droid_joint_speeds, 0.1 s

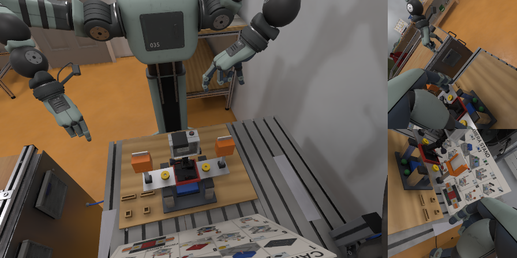R joints 154 71 33 127 49 -4 -66, 436 -270 221, 0 0 -100, 86 50 0, 29, tips 12 10 104, 13 68 105, 5 37 62, -8 34 55. L joints 158 25 16 107 -12 -51 -75, 438 125 324, 1 1 -100, 0 100 1, 81, tips 13 10 103, 20 -89 104, 5 -89 105, -8 -34 55. Torso joints 745. Base. Camera 844 -40 635, -65 13 -75, 20 98 0

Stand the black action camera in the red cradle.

[0.00, 0.00, 0.00, 0.00, 0.00, 0.00, 0.00, 0.64, 0.000, 0.000, 0.000, 0.000, 0.000, 0.000, 0.000, 0.000, 0.000, 0.000, 0.000, 0.000, 0.05, 0.02, -0.04, 0.08, 0.01, 0.03, -0.03, 0.00, 0.000, 0.000, 0.000, 0.000, 0.000, 0.000, 0.000, 0.000, 0.000, 0.000, 0.000, 0.000, 0.000, 0.000, 0.000, 0.00]
